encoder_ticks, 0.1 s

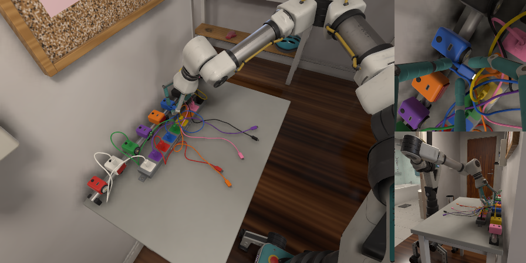R joints 117 57 -124 118 67 -59 -111, 668 -275 77, 44 0 -90, -90 1 -44, 27, tips 0 -20 200, 18 10 200, -17 10 200. Torso joints 276. Base. Camera 277 201 681, 32 -53 -79, -88 -47 -4
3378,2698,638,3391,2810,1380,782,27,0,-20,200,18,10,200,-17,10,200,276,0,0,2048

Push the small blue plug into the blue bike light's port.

3378,2698,638,3391,2810,1380,782,17,0,-14,200,13,8,200,-12,7,200,276,0,0,2048
